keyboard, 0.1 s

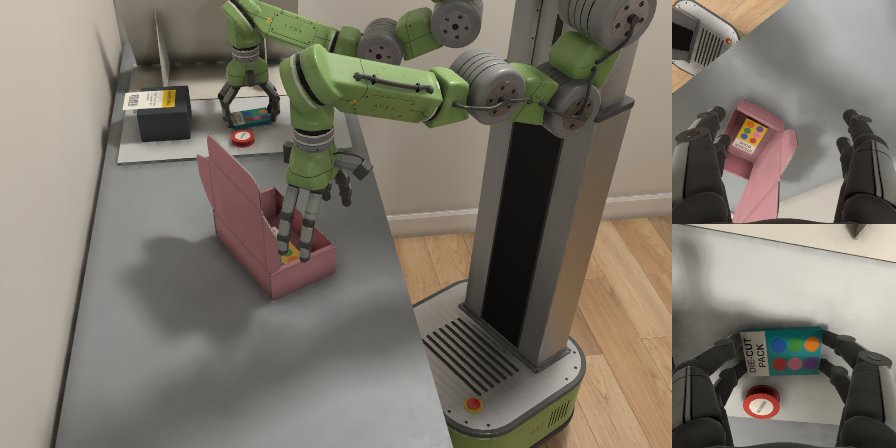R -199 963 1579, 0 100 0, 96 0 27, 84, tips 18 -52 147, 18 48 147, -18 48 147, -18 -51 147. L -30 775 951, 1 100 0, -43 0 -90, 126, tips 19 74 147, 18 -74 147, -18 -73 147, -18 74 147. Base. Camera 987, 0 63 77, 100 0 0

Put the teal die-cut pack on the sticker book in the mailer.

R> r5 x15
